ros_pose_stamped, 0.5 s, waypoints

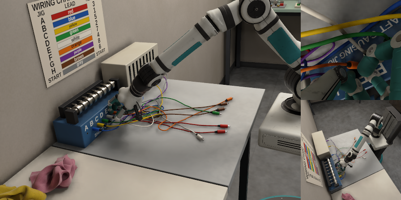R 698 318 52, 67 4 -74, 74 4 67, 34, tips 0 28 100, 26 -8 108, 11 19 147, -15 20 147, -26 -9 108. Camera -70 1227 666, 50 -75 -43, -85 -52 -8
pose: {position: {x: 0.6979, y: 0.3177, z: 0.0525}, orientation: {x: 0.640, y: 0.679, z: 0.263, w: 0.247}}
gripper: {position: 0.0338}
thumb: {thumb_x: 0.0000, thumb_y: 0.0279, thumb_z: 0.0998}
index: {index_x: 0.0256, index_y: -0.0080, index_z: 0.1082}
middle: {middle_x: 0.0112, middle_y: 0.0186, middle_z: 0.1472}
ring: {ring_x: -0.0152, ring_y: 0.0199, ring_z: 0.1466}
little: {little_x: -0.0262, little_y: -0.0087, little_z: 0.1083}

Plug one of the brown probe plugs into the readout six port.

pose: {position: {x: 0.6425, y: 0.2933, z: 0.0829}, orientation: {x: 0.731, y: 0.605, z: 0.201, w: 0.244}}
gripper: {position: 0.0371}
thumb: {thumb_x: 0.0000, thumb_y: 0.0279, thumb_z: 0.0999}
index: {index_x: 0.0257, index_y: -0.0079, index_z: 0.1083}
middle: {middle_x: 0.0157, middle_y: 0.0203, middle_z: 0.1463}
ring: {ring_x: -0.0150, ring_y: 0.0198, ring_z: 0.1466}
little: {little_x: -0.0260, little_y: -0.0086, little_z: 0.1088}
